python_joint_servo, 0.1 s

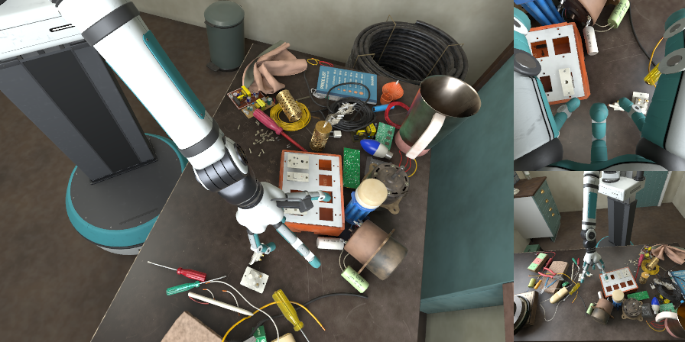R joints -29 61 82 43 14 85, 664 390 97, 30 36 -88, -2 -92 -38, 106, tips 0 -118 127, 111 -37 129, 25 35 147, 12 -17 93, -41 -13 147. Torso joints 774. Camera 821 240 723, -43 23 -87, 43 90 2
arm.servo_j([-0.513, 1.065, 1.424, 0.742, 0.252, 1.476])
arm.gripper.move(0.106)
arm.move_thumb(0.000, -0.118, 0.127)
arm.move_index(0.111, -0.037, 0.129)
arm.move_middle(0.025, 0.035, 0.147)
arm.move_ring(0.012, -0.017, 0.093)
arm.move_little(-0.041, -0.013, 0.147)
torso.move(0.774)

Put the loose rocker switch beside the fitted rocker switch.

arm.servo_j([-0.525, 1.045, 1.484, 0.665, 0.146, 1.573])
arm.move_index(0.112, -0.037, 0.129)
arm.move_middle(0.025, 0.034, 0.147)
arm.move_little(-0.042, -0.013, 0.146)
